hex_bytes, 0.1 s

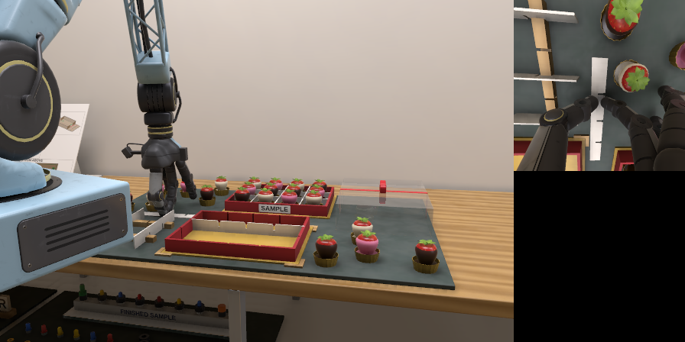R -234 319 1099, 0 100 4, 24 -4 97, 3, tips 0 -14 176, 30 105 171, 0 12 179, -30 106 171. Camera 353, 0 21 98, 100 2 0

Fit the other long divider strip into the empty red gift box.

7F87FE7DA8027FF80EFFF8008008008007E380D8008008008007EE806
